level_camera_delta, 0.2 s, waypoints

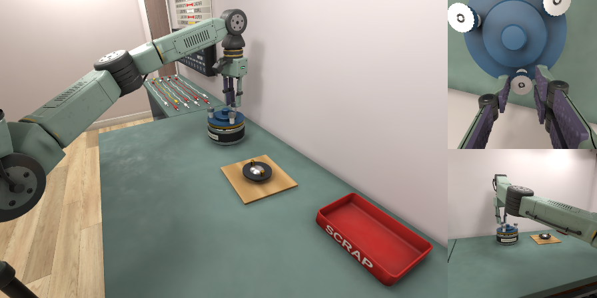R 26 275 753, 0 100 0, -69 0 73, 30. Base. Camera 403, -2 54 84, 100 4 0

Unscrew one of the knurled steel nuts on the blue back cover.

R500500500500500500488 B500500500
